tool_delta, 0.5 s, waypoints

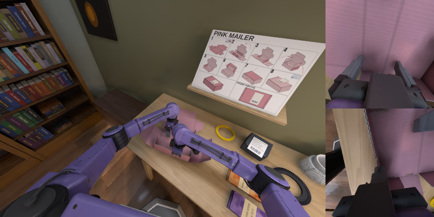R 84 645 273, 0 100 0, 36 0 93, 3. L 55 682 459, -1 100 -1, -36 -1 -93, 92. Base. Camera 706, 0 71 70, 100 0 0

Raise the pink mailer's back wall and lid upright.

R500502511500500501498 L446488490495500500500 B500500500
